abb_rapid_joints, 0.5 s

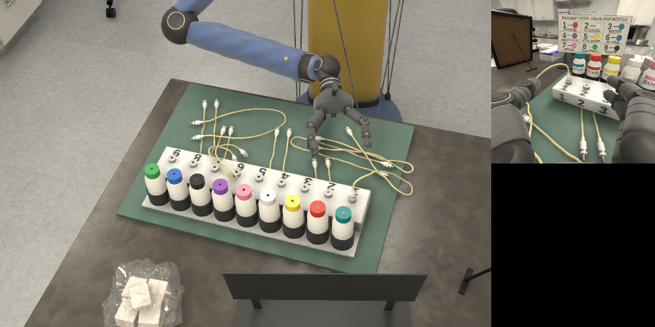R joints 54 35 -89 111 50 -55 130, 887 -23 143, 97 16 -16, 16 -99 -3, 120, tips 0 -72 177, 15 70 178, -15 71 178. Torso joints 781. Base. Camera 2120 -38 1548, -63 -13 -77, -10 99 -8
MoveAbsJ [54.0,34.8,-89.2,111.5,50.1,-55.4,130.1], vmax, fine, tool0;
g_MoveTo 119.7;
Set_thumb [0.0,-71.9,176.8];
Set_index [15.2,70.1,178.2];
Set_middle [-15.2,70.5,178.2];
Set_torso [781.1];
Set_base [0.0,0.0,0.0];

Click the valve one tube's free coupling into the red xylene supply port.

MoveAbsJ [53.0,35.4,-90.4,115.5,57.0,-56.3,123.4], vmax, fine, tool0;
g_MoveTo 119.4;
Set_thumb [0.0,-71.2,176.5];
Set_index [15.2,70.3,177.7];
Set_middle [-15.2,70.4,177.7];
Set_base [-0.2,0.2,0.0];
